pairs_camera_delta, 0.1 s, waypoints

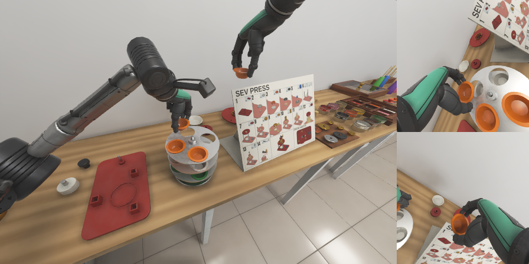R 134 -188 391, 0 76 65, -28 -63 73, 54, tips 15 11 125, 24 80 125, 6 80 126, -10 41 62, -21 39 56. L -57 -32 426, -10 73 67, -31 62 -72, 55, tips 15 -11 125, 24 -81 125, 7 -81 125, -10 -41 62, -21 -40 56. Base. Head 0 32. Camera 436, 0 -77 -64

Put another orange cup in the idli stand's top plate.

R: position x=+0 y=+0 z=+0 rotation rx=+0.1 ry=+0.5 rz=+0.2 grip=-14 thumb thumb_x=+0 thumb_y=+3 thumb_z=+0 index index_x=+0 index_y=-2 index_z=+0 middle middle_x=+0 middle_y=-1 middle_z=+0 ring ring_x=+0 ring_y=-1 ring_z=+1 little little_x=+0 little_y=+0 little_z=+1 | L: position x=+20 y=+3 z=+4 rotation rx=+0.0 ry=+1.0 rz=+0.4 grip=-14 thumb thumb_x=+0 thumb_y=-3 thumb_z=+0 index index_x=+0 index_y=+1 index_z=+0 middle middle_x=+0 middle_y=+2 middle_z=+0 ring ring_x=+0 ring_y=+0 ring_z=+0 little little_x=+0 little_y=+0 little_z=+0 | base forward=+0 left=+0 turn_left=-0.1 | head pan=+0.0 tilt=-0.2
